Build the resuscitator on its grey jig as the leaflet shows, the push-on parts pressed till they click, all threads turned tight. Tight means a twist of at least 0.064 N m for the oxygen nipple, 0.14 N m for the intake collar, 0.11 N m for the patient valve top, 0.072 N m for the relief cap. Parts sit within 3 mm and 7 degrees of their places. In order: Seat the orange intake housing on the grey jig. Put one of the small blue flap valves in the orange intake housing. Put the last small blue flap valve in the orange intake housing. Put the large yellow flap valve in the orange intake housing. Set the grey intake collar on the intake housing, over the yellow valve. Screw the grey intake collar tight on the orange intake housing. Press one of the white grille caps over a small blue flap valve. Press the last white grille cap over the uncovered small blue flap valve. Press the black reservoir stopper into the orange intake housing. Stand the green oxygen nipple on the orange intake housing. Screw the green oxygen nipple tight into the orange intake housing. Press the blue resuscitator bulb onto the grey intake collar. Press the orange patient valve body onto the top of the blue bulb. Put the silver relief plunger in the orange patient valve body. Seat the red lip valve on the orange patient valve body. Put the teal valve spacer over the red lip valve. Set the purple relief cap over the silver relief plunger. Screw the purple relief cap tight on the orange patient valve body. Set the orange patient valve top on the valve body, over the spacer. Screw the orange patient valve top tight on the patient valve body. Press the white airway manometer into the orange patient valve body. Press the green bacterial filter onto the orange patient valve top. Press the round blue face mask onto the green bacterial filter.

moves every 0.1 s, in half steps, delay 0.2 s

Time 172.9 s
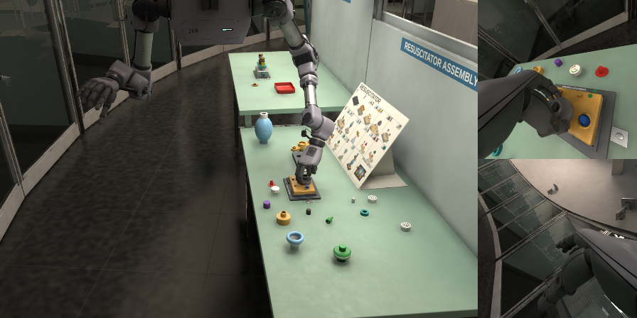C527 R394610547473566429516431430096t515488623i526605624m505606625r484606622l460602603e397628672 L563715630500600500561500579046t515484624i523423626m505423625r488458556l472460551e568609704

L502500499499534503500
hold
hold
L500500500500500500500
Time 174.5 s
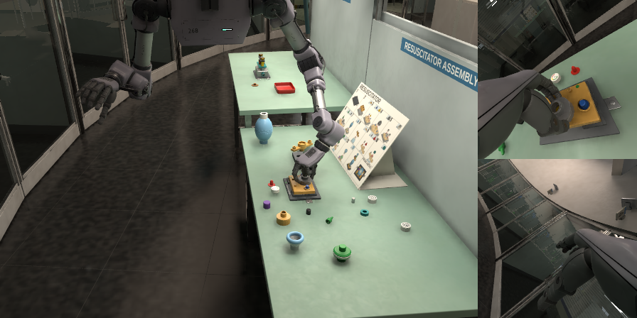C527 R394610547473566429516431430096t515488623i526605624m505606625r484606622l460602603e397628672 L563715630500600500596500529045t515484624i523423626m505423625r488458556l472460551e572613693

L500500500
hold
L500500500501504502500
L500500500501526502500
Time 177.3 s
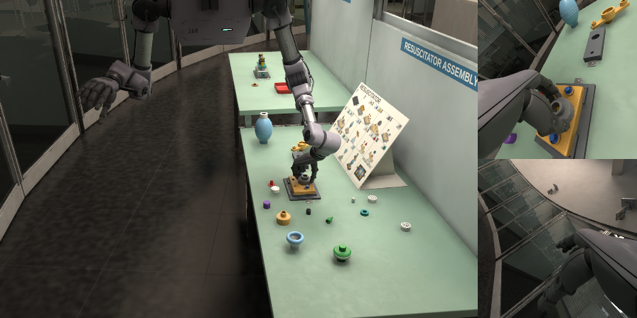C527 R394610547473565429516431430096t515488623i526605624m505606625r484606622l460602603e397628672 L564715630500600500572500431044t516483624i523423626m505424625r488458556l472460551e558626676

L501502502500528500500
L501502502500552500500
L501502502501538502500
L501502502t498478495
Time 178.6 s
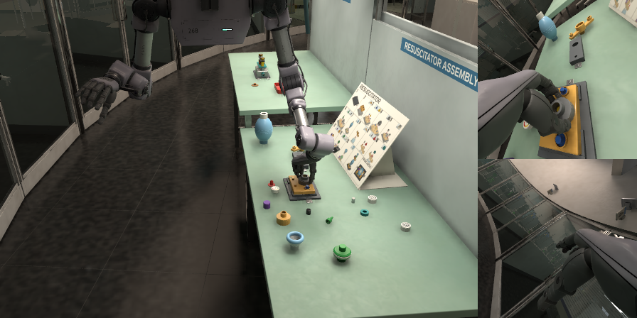C527 R394610547473565429516431430096t515488623i526605624m505606625r484606622l460602603e397628672 L563715630500600500552500415046t518484625i523423626m505424626r488458556l472460551e551629673

L500502500500488500500t500502500i500497500m500497500
L500502500500474500500t499506500i501494500m500493500r500501503l500501502
L500502500500448500500t499507500m500493500r500502506l501502505
L500500500500424500500t498504500m500496500r500503507l501503506
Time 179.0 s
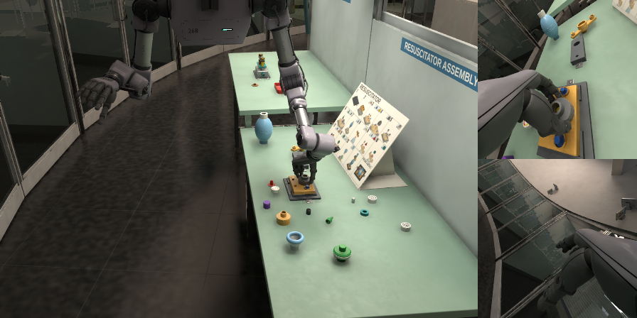C527 R394610547473566429516431430096t515488623i526605624m505606625r484606622l460602603e397628672 L564715630500600500556500417050t517486625i523421626m505421625r488458556l472460551e553629673

L500498500500410500500r500501506l500502505
L498498501498406501500t499499500r500500504l500500504
L498498501498408501500r500500503
L498500501498410501500r500500502l500500502
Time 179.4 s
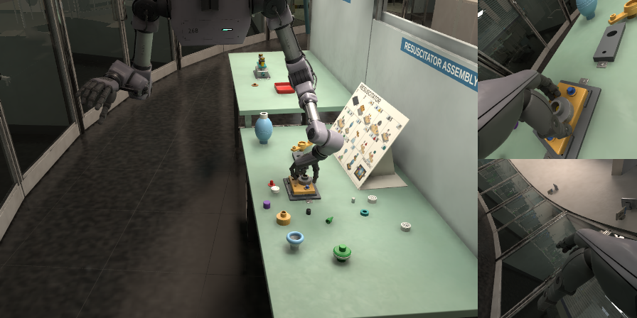C527 R394610547473566429516431430096t515488623i526605624m505606625r484606622l460602603e397628672 L564715630501600501590500455061t516492625i524416626m505415625r489460563l473463557e563623679

L499500498498408501500
L497500499498406501500
L499500498497408499500
L499500498497408499500
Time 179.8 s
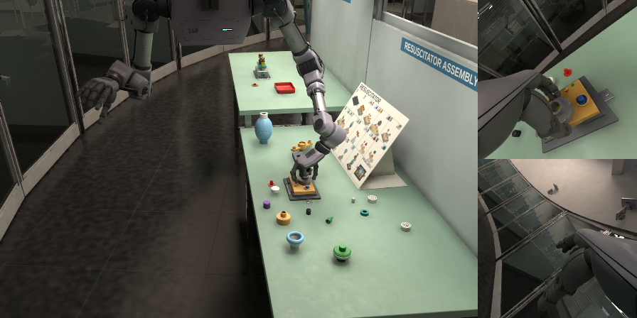C527 R394610547473566429516431430096t515488623i526605624m505606625r484606622l460602603e397628672 L563715630500600501597499523060t515491625i524416626m505415625r489460566l473462559e572614691

L497500499497408499500
L497500499497416499500
L497498499497448499500
L499498498497482499500
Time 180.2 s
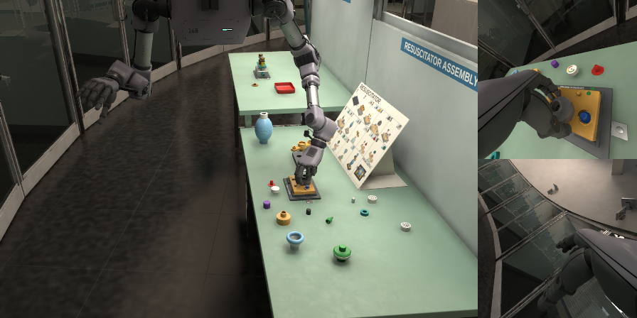C527 R394610547473566429516431430096t515488623i526605624m505606625r484606622l460602603e397628672 L563715630500600501560499580060t515491625i524416626m505415625r489460566l473463560e568610703

hold
L500500500
Lt500499500i500501500m500502500
Lt500495500i500504500m500505500
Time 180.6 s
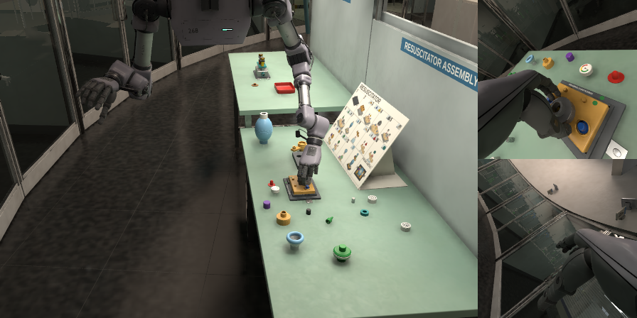C527 R394610547473566429516431430096t515488623i526605624m505606625r484606622l460602603e397628672 L563715630500600500540500592060t515491625i524416626m505415625r489460566l473463560e562610707

Lm500505500
Lt500496500i500505500m500505500
Lt500501500i500505500m500505500
Li500505500m500505500
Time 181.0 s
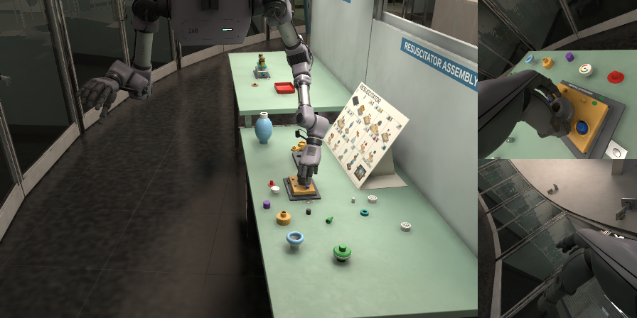C527 R394610547473566429516431430096t515488623i526605624m505606625r484606622l460602603e397628672 L563715630500600500540500592053t515488625i524419626m505419625r489460566l473463560e562610707

Li499506500m500505500
Lt500495499i500502499m500502499
Lt500485498i500506499m500505498r500500498l500500498
Lt501477496i499510498m500509497r500500497
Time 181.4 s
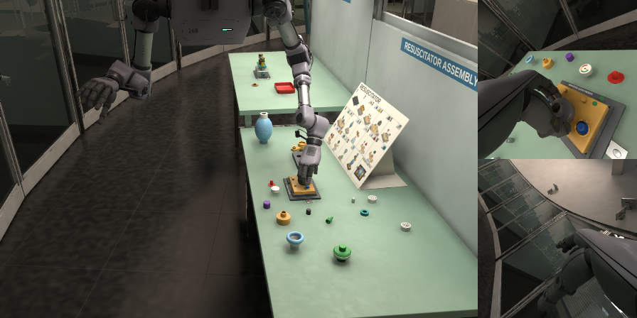C527 R394610547473565429516431430096t515488623i526605624m505606625r484606622l460602603e397628672 L563715629500600500540500592050t515489625i523424626m505424626r489460566l473463560e562610707

Lt502477496i499512498m500511497l500500497
Lt502477496i499514498m500513497r500500497
Lt503477496r500500497l500500498
Ll500500498
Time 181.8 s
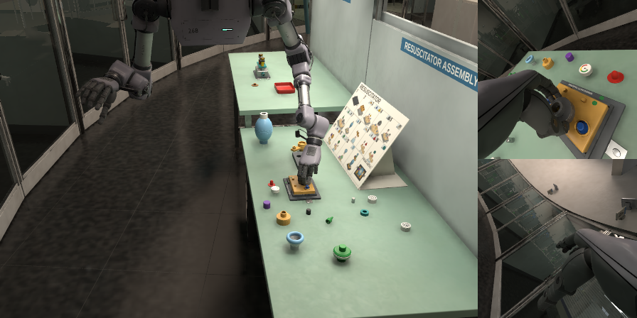C527 R394610547473566429516431430096t515488623i526605624m505606625r484606622l460602603e397628672 L563715630500600500540500592046t514485624i523424625m505425625r489460563l473463557e562610707

Lr500500497l500500498
L499500503500504500500
L499500503500526500500t504476496r500499497l500499498
L499500503502546499500
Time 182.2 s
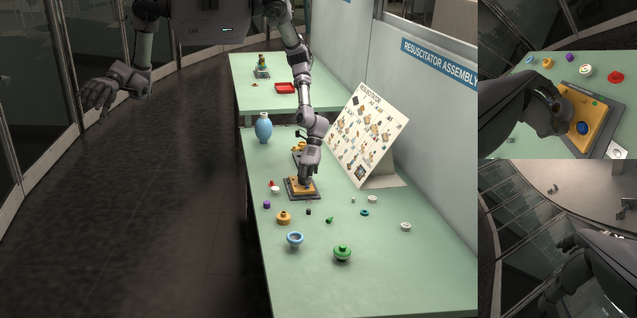C527 R394610547473565429516431430096t515488623i526605624m505606625r484606622l460602603e397628672 L563715630500600499540501591045t514486624i523425626m505425625r489460560l473463555e562610707

L498500504503536501500
L496502505501514502500t499478496i499514497m500510497r500499499l500499498
L494502506
Lt496478495m500509497r500499499
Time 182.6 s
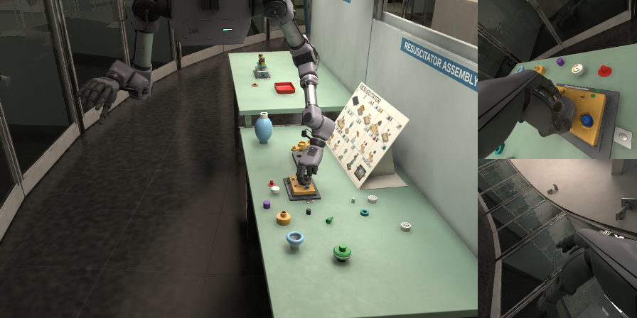C527 R395610547473565429516431430096t515488623i526605624m505606625r484606622l460602603e397628672 L564715629500600499560500580043t519484624i523424626m505427625r488459557l473462553e568609704

Lt497483497i499510498m500507498
Lt499494499i500503499m500502499
Lt501500500i500499500m500499500r500501501l500500501
Lt500501500
Lt500501500i500499500
Lt500501500m500500499
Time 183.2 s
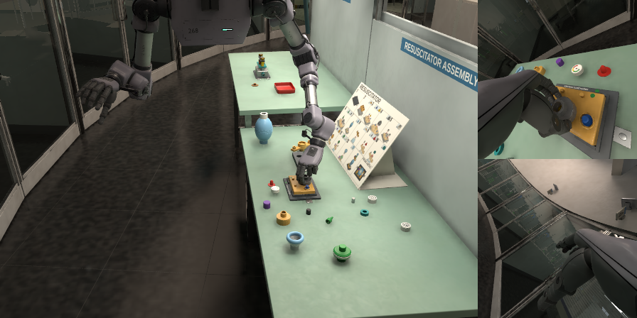C527 R394610547473565429516431430096t515488623i526605624m505606625r484606622l460602603e397628672 L564715629500600499560501580046t519486624i523423625m505425625r488458557l472461552e568609703

Lt500503500i500497500m500498500
Lt499506500i501493500m500492500r500500502l500501502
Lt498506500i501492500m500489500r500501505l500501504
Lt497503500i500495500m500490500r500501506l500501505
Lt498500500i500499500m500497500r500501506l500501504
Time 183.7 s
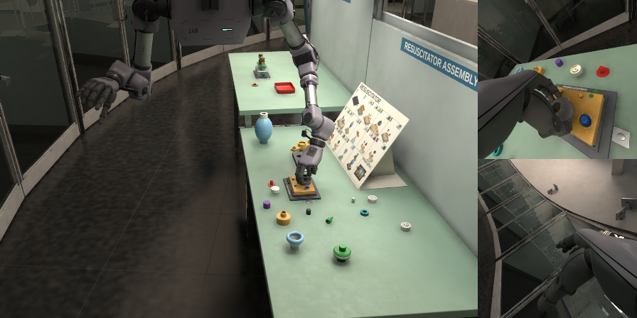C527 R394610547473566429516431430096t515488623i526605624m505606625r484606622l460602603e397628672 L563715630500600499560500580054t518489624i524419625m505421625r488459558l473461553e568609703

Lt498499500m500501500l500500503
Ll500500502
L500496500r500500501
L500490500m500501500
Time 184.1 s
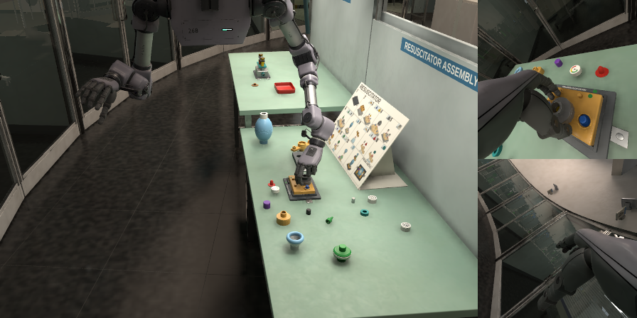C527 R394610547473566429516431430096t515488623i526605624m505606625r484606622l460602603e397628672 L563715630500600500561500580062t516492624i524415625m505414625r489460565l473462558e568609704

L500478500500498500500
L504470500500492500500
L516472495500484500500
L527480490500476500500
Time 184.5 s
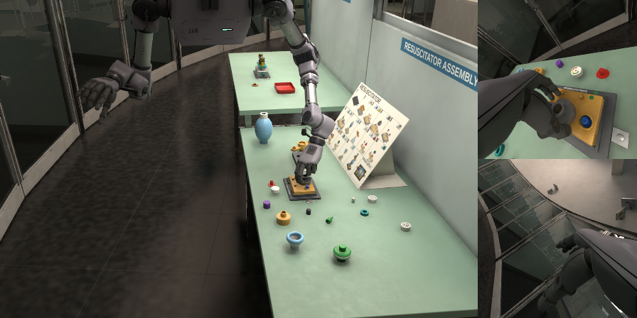C527 R394610547473566429516431430096t515488623i526605624m505606625r484606622l460602603e397628672 L563712630500600499560500580061t515491624i524415625m505415625r489460566l473462559e569607705

L537492484500468500500
L544498484500464500500
L548502482500464500500
L550504482500464500500
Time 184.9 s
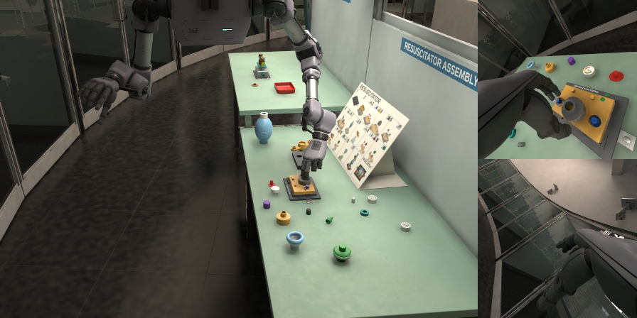C527 R394610547473566429516431430096t515488623i526605624m505606625r484606622l460602603e397628672 L569708628500600500545500589061t515491624i524415625m505415625r489460566l473462559e572604707

L549504481499462498500
L548506482499462498500
L546506483499464498500
L549506481499462498500
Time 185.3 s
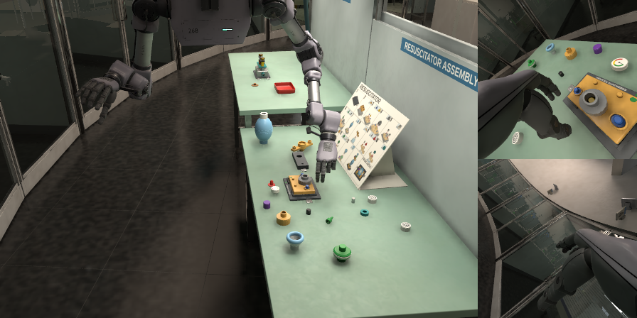C527 R394610547473566429516431430096t515488623i526605624m505606625r484606622l460602603e397628672 L579708624500600500518500598061t515491624i524415625m505415625r489460566l473462559e572605705

L549506481499462498500
L548508482502464499500
L548508482502464499500
L550506482499462498500
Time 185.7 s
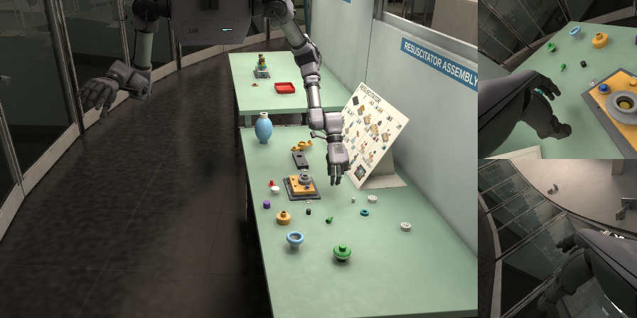C527 R394610547473566429516431430096t515488623i526605624m505606625r484606622l460602603e397628672 L590710620500600500490500600061t515491624i524415625m505415625r489460566l473462559e570609702

L549506481499462498500
L549508481500462500500
L549506481499462498500
L548506482499462498500
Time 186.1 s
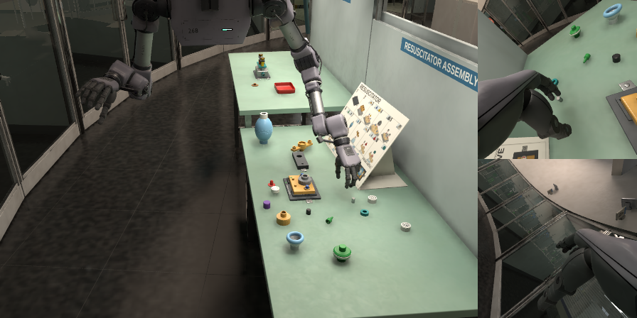C527 R394610548473566429516431430096t515488623i526605624m505606625r484606622l460602603e397628672 L601711616500600500463500593061t515491624i524415625m505415625r489460566l473462559e569612697

L548506482500462500500
L549506481500462500500
L548506482502464499500
L546508483502464499500
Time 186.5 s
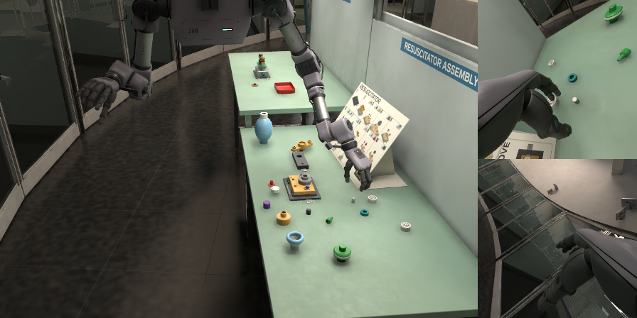C527 R394610547473566429516431430096t515488623i526605624m505606625r484606622l460602603e397628672 L611712612500600500438500579061t515491624i524415625m505415625r489460566l473462559e570616690

L542508485499466498500
L538508485499472498500
L531510490502476499500
L522510490502480499500
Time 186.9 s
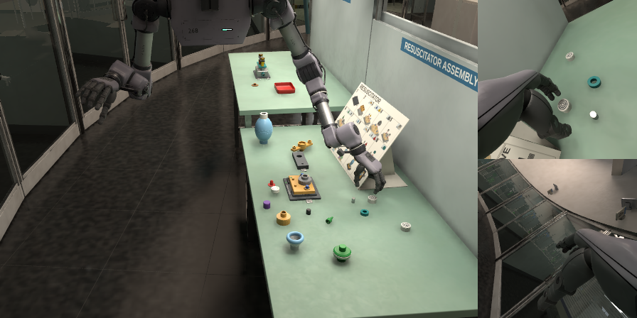C527 R394610547473565429516431430096t515488623i526605624m505606625r484606622l460602603e397628672 L622714608500600500419500559061t515491624i524415625m505415625r489460566l473462559e570619681

L515510493500484500500
L510508496500490500500
L504504500
hold
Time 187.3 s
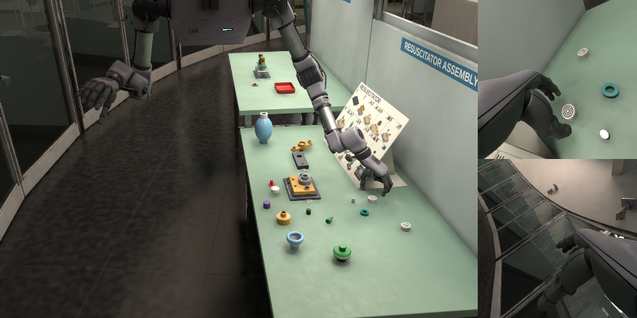C527 R394610547473565429516431430096t515488623i526605624m505606625r484606622l460602603e397628672 L627716606500600500411500546061t515491624i524415625m505415625r489460566l473462559e570622674

hold
hold
L500500500500498500500
hold
hold
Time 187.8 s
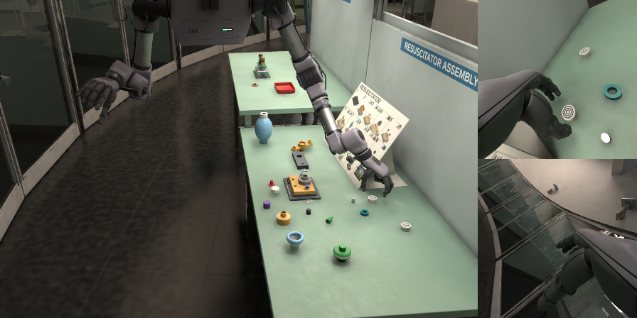C527 R394610547473566429516431430096t515488623i526605624m505606625r484606622l460602603e397628672 L628717605500600500410500544061t515491624i524415625m505415625r489460566l473462559e569622673

L502502499t500497500i500503500m500504500
L501504497t500495500i500505500m500505500
L499504498m500505500
L499506498t500496500i500505500m500505500
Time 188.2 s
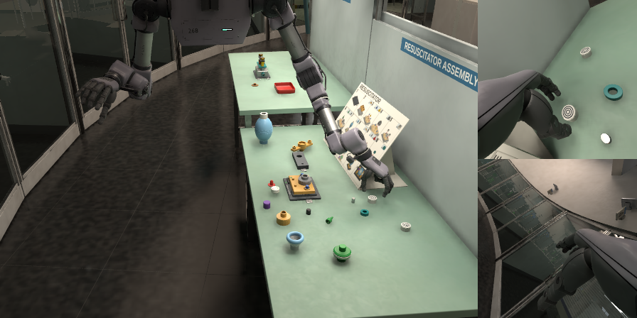C527 R394610547473566429516431430096t515488623i526605624m505606625r484606622l460602603e397628672 L628717606500600500410500544060t515491624i524415625m505416625r489460566l473462559e569622672

L498514497t500496500i500505500m500505500
L494520494t500496500i500505500m500505500
L494522494t500496500i500505500m500505500
L495520496t500496500i500505500m500505500
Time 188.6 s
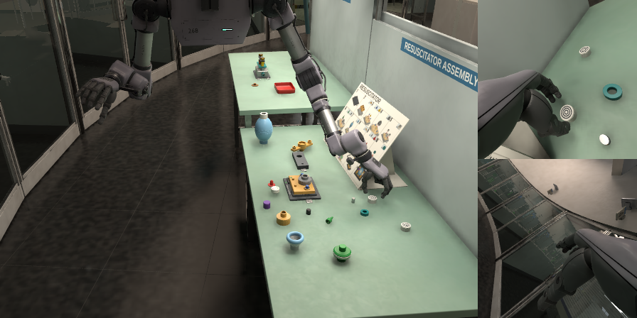C527 R394610547473566429516431430096t515488623i526605624m505606625r484606622l460602603e397628672 L628719605500600500410500544048t515486624i523422625m505423625r489460566l473462559e568623670

L499514498t500496500i500505500m500505500
L500508500t500496500i500505500m500505500
Lt500496500i499505500m500505500
Lt500496500i499505500m500505500
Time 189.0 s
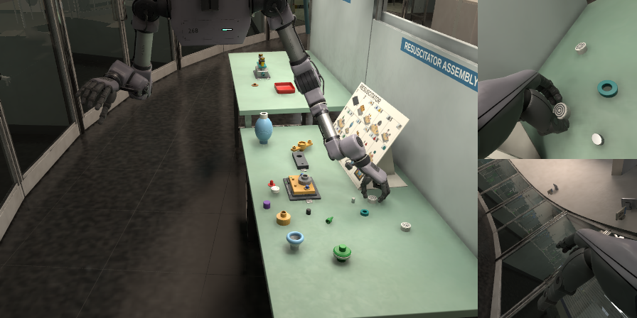C527 R394610547473565429516431430096t515488623i526605624m505606625r484606622l460602603e397628672 L626723604500600500410500544037t515481624i523428625m505429625r489460566l473462559e566624666

Lt500495500i499505500m500505500
Lt499500500i499506500m500505500
Lt501489498i500505499m500505498
L500498500t503470490i499513495m500512494r500499498l500500498
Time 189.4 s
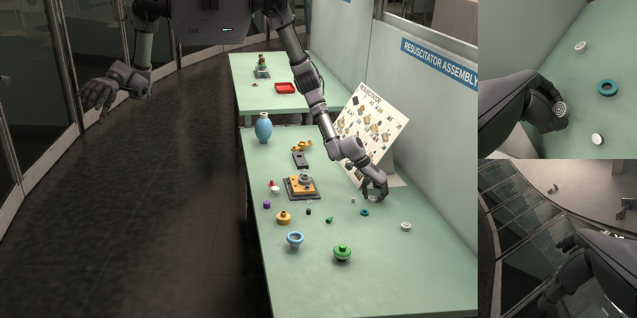C527 R394610547473566429516431430096t515488623i526605624m505606625r484606622l460602603e397628672 L626723604500600500410500544029t515477625i522433626m505434626r489460566l473462559e566625665

L500494500t506453478i498521491m500519489r500500497
L500478500t506452476i498524490m500521489l500500497
L494464502i498526489m500523488r500500497
L474460507r500500497l500500498
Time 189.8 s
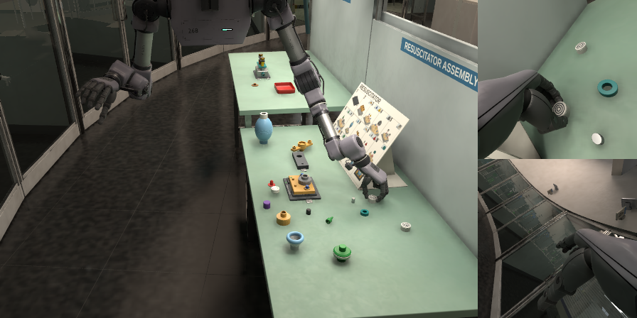C527 R394610547473566429516431430096t515488623i526605624m505606625r484606622l460602603e397628672 L626723604500600500410500544024t515475624i522435625m505436625r489460564l473462558e566624666

L450462511l500500498
L424474515r500500497l500500498
L409484517
L401488520r500499497l500499498
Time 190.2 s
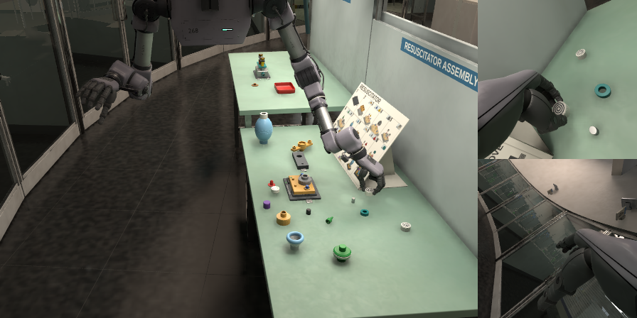C527 R394610547473566429516431430096t515488623i526605624m505606625r484606622l460602603e397628672 L621714605500600500410500544024t514474624i522435625m505436625r489460560l473462555e567622677

L400490521
L400492521
L403492519500502500500r500499499l500499498
L403492519
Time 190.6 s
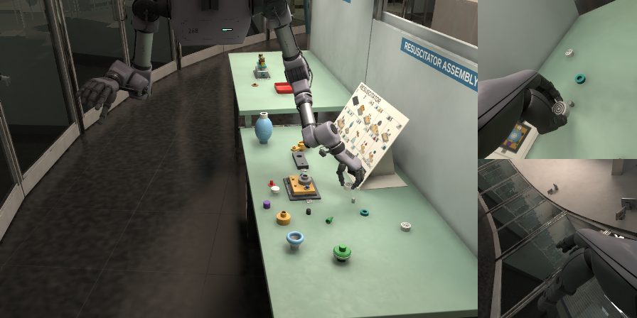C527 R394610547473566429516431430096t515488623i526605624m505606625r484606622l460602603e397628672 L600711610500600500410500544023t514474624i522435625m505436625r488459557l473461553e557623689

L408494519
L417494515
L430498514
L445504511
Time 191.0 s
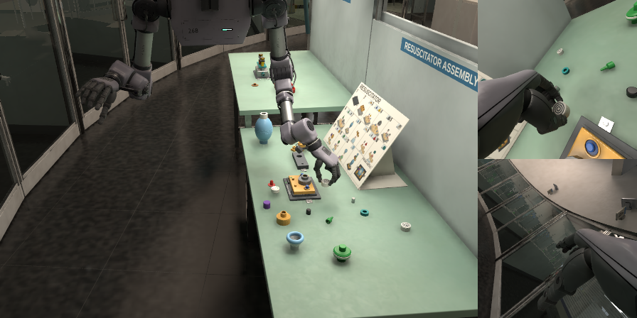C527 R394610547473565429516431430096t515488623i526605624m505606625r484606622l460602603e397628672 L579709614501600500410501544023t514474624i522435625m505436625r488458556l472460551e541624696

L456512509
L474518504
L491518501
L500512500t508454476m500523489r500499499l500499500
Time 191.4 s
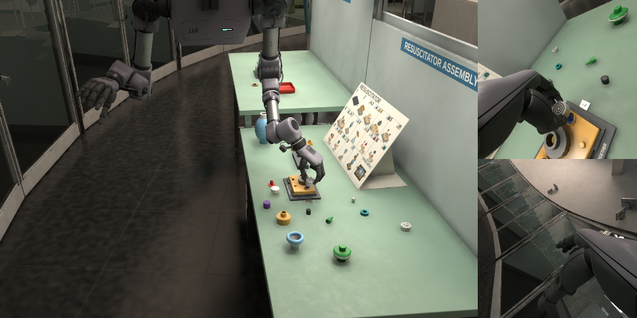C527 R394610547473565429516431430096t515488623i526605624m505606625r484606622l460602603e397628672 L566710617501600500410501544023t514474624i522435625m505436625r488458556l472460551e529623698

hold
hold
hold
hold
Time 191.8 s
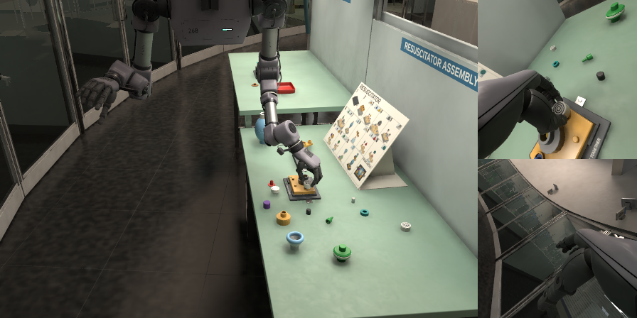C527 R394610547473566429516431430096t515488623i526605624m505606625r484606622l460602603e397628672 L565713617500600500410500544023t515474624i522435625m505436625r488457556l472460551e528624697

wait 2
L506504501506500513500
L510508501511500524500
L509508499509500518500
L502508499505500508500
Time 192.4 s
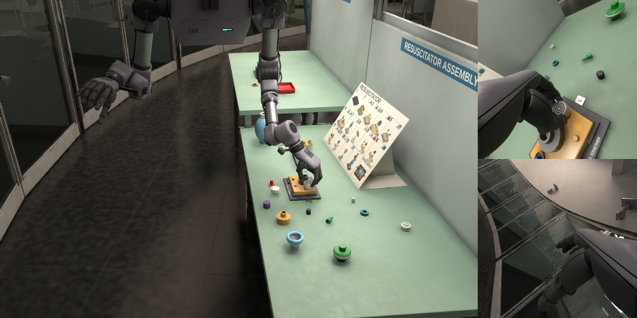C527 R394610547473566429516431430096t515488623i526605624m505606625r484606622l460602603e397628672 L565713617496600502410496544023t515474624i522435625m505436625r488457555l472460551e530624697

L494506502502500503500
L492502505
L492502505497500492500
L493502504493500485500
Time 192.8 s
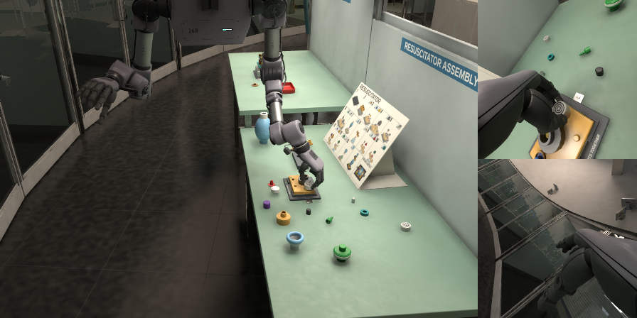C527 R394610547473566429516431430096t515488623i526605624m505606625r484606622l460602603e397628672 L565714617487599506411486544023t515474624i522435625m505436625r488457555l472460551e533625695

L493502504492500484500
L495502503492500484500
L498502501
hold
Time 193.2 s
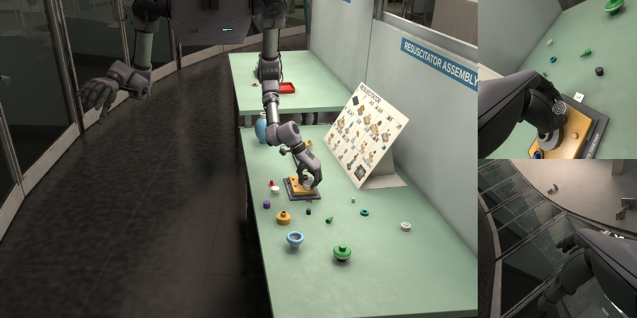C527 R394610547473566429516431430096t515488623i526605624m505606625r484606622l460602603e397628672 L564715618496600502410495544023t515474624i522434625m505436625r488457555l472460551e529624696

L503502501
hold
hold
hold
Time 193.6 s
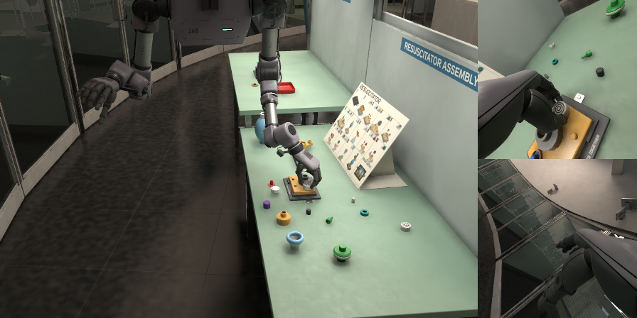C527 R394610547473565429516431430096t515488623i526605624m505606625r484606622l460602603e397628672 L564715618500600500410500544023t515474624i522435625m505436625r488457555l472460551e528624696

hold
L500504500
L500508500
L500512500
L500516500
L501520502500500500500
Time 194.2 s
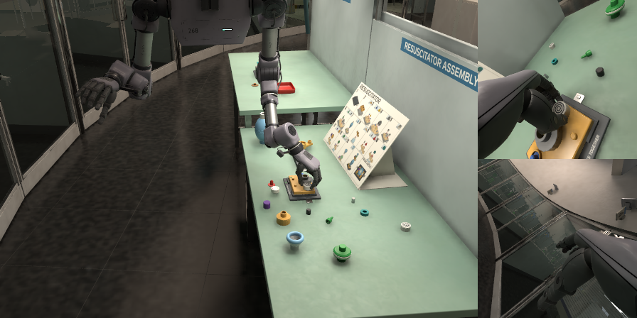C527 R394610547473565429516431430096t515488623i526605624m505606625r484606622l460602603e397628672 L564716618500600500410500544023t515474624i522435625m505437625r488457555l472460551e528624696

L501524502
L499526503
L498528501
L497528502
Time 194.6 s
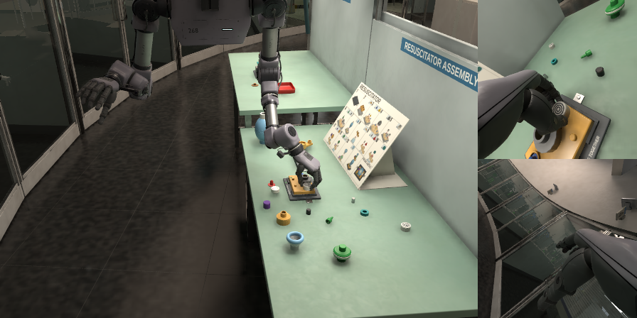C527 R394611547473566429516431430096t515488623i526605624m505606625r484606622l460602603e397628672 L565716617501600500411501545023t515476624i522437624m505439623r488457555l472460551e529624696

Lt507451476i498522492m500519491
hold
hold
L496512505
L496502505
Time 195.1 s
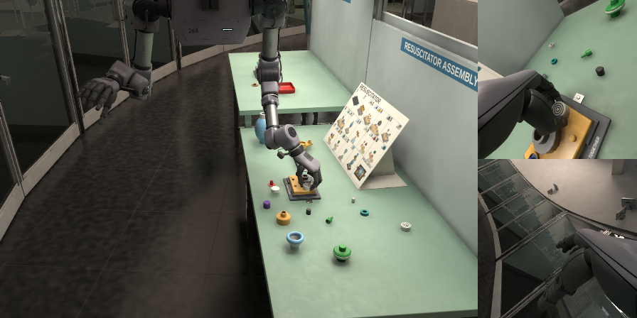C527 R395611547473566429516431430096t515488623i526605624m505606625r484606622l460602603e397628672 L565717617501600500410501545023t514477624i522438624m505439623r488457555l472460551e529625695

L497500502
L498498501i498524490m500521490
hold
hold
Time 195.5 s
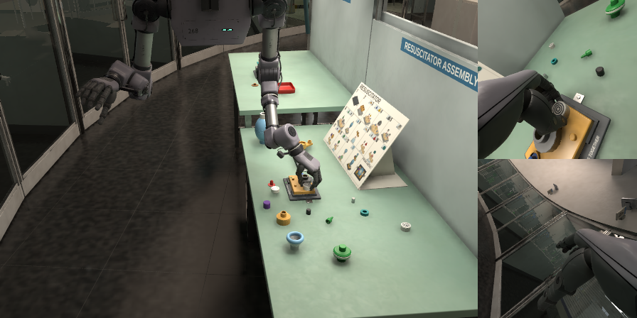C527 R394610547473566429516431430096t515488623i526605624m505606625r484606622l460602603e397628672 L565716617501600500410500544023t514476624i522437625m505438624r488457555l472460551e529624696

L498498501
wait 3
L498496501
hold
Li498525489m500522488
hold
hold
Lt503474492i499513496m500512495
Lt500499500i500500501m500501500
Lt500501500i500499500m500499500
hold
Lt500500499i500500499m500500499
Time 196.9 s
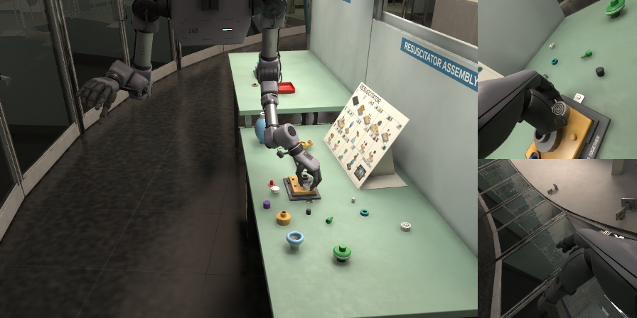C527 R394610547473565429516431430096t515488623i526605624m505606625r484606622l460602603e397628672 L565716617501600500410501544026t514477624i522435626m505437625r488457555l472460551e529624696

Li500500499m500500499
Lt500504500i500496500m500496500r500500501
L500500500t501506500i501492499m500491500r500502505l500502504
Lt501507501i501489500m500488501r500503506l500501504
Lt501505500i501491500m500490500r500503507l500501504
